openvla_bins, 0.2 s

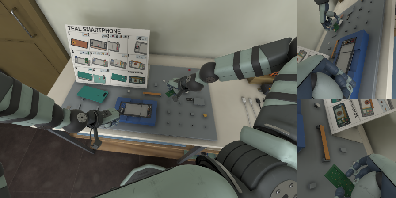R 124 -33 695, 3 53 84, -50 -73 48, 15, tips 15 20 91, 14 58 92, 6 37 54, -8 36 48. L -142 107 576, 0 53 85, -70 61 -37, 0, tips 18 -37 67, 14 -40 104, 5 -36 62, -8 -33 56. Base. Head -18 57. Camera 629, 0 -54 -84

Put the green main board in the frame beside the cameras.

102 142 119 127 104 88 0 128 128 128 128 128 128 128 128 128 128 128 128 128 128 128 128 128 128 0 128 128 128 128 128 128 128 128 128 128 128 128 128 128 128 128 128
